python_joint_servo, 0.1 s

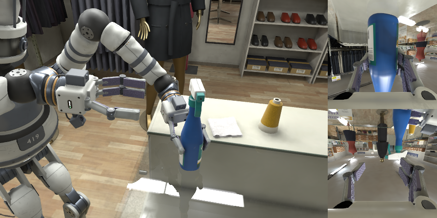R joints 142 29 89 115 -140 -57 84, 507 43 253, 86 49 -11, -50 87 0, 87. L joints 162 -5 -20 104 116 -63 -135, 591 163 81, 75 -59 -30, 62 79 1, 59. Torso joints 390. Camera 766 -275 507, -43 71 -56, 85 53 2
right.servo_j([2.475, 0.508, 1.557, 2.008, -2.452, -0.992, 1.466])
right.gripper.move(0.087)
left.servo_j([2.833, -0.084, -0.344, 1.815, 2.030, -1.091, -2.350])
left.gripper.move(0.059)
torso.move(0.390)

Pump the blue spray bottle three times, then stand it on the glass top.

right.servo_j([2.477, 0.508, 1.558, 2.009, -2.451, -0.992, 1.466])
left.servo_j([2.834, -0.085, -0.344, 1.813, 2.028, -1.089, -2.346])
left.gripper.move(0.093)
